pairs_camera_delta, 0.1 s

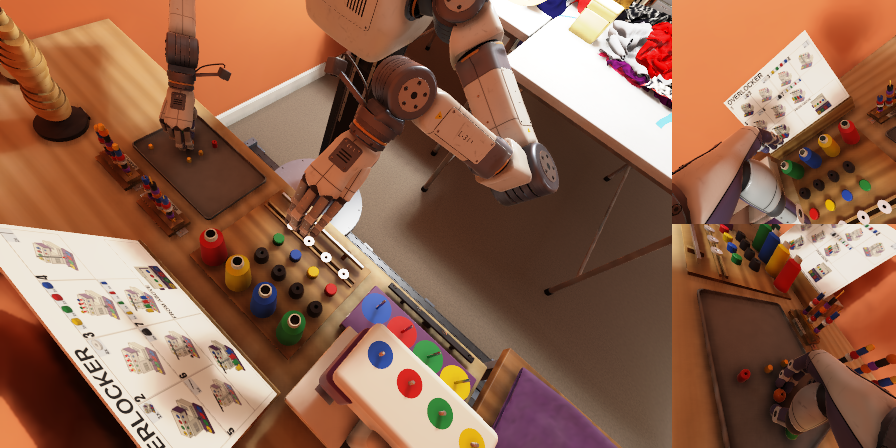R -401 -230 938, -22 49 85, -4 86 -50, 23, tips 15 28 124, 24 65 126, 6 66 125, -10 41 66, -21 39 59. L -31 -40 578, -22 48 85, 65 -57 50, 96, tips 15 12 123, 21 -106 124, 4 -106 125, -13 -107 122, -28 -104 102. Base. Camera 1550, 22 -48 -85

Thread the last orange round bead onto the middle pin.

R: position x=+0 y=+0 z=+0 grip=-9 thumb thumb_x=+0 thumb_y=+5 thumb_z=+0 index index_x=+0 index_y=-5 index_z=+0 middle middle_x=+0 middle_y=-5 middle_z=+0 ring ring_x=+0 ring_y=+0 ring_z=+0 little little_x=+0 little_y=+0 little_z=+0 | L: position x=+0 y=+0 z=+0 | base forward=+0 left=+0 turn_left=+0.0
